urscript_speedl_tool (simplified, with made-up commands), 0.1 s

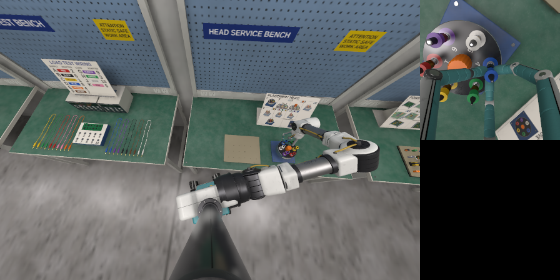R 600 1045 392, 1 100 0, 1 0 100, 9, tips 0 -10 198, 11 6 199, -9 4 199. Base. Camera 1179, -1 93 36, 100 1 0

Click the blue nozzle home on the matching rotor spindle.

speedl(in_tool([0.000, 0.000, 0.018, 0.00, 0.00, 0.00]), a=5)
rq_move(197)
set_thumb([0.000, 0.000, 0.000])
set_index([-0.010, -0.005, -0.006])
set_middle([0.000, 0.000, 0.000])
set_base([0.000, 0.000, 0.00])
